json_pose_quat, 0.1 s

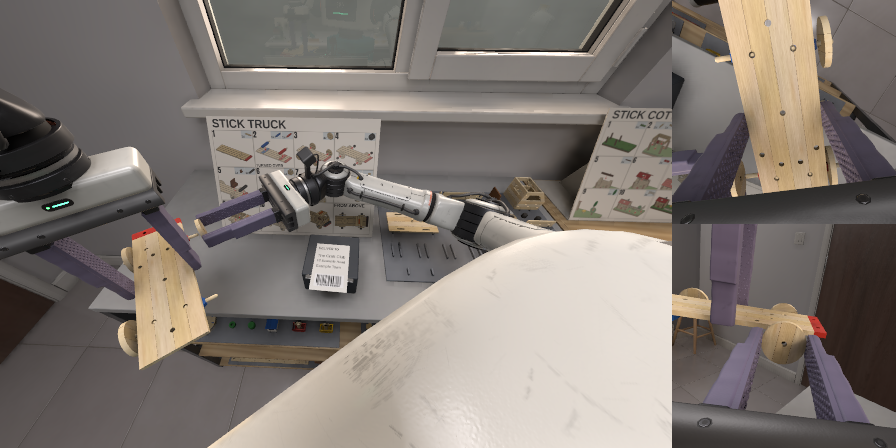R 466 5 201, 0 100 0, 100 0 1, 43. L 400 78 216, -1 0 -100, 1 100 0, 72. Base. Head -33 49. Camera 136 -43 499, 55 -36 -75, -55 -84 0
{"right": {"position": [0.466, 0.005, 0.201], "rotation": [0.498, -0.498, -0.500, -0.503], "gripper": 0.043}, "left": {"position": [0.400, 0.078, 0.216], "rotation": [0.004, -0.003, -1.000, 0.002], "gripper": 0.072}, "base": [0.000, 0.000, 0.000], "head": [-0.578, 0.850]}

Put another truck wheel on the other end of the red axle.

{"right": {"position": [0.465, 0.005, 0.199], "gripper": 0.033}, "left": {"position": [0.400, 0.078, 0.217], "gripper": 0.062}}
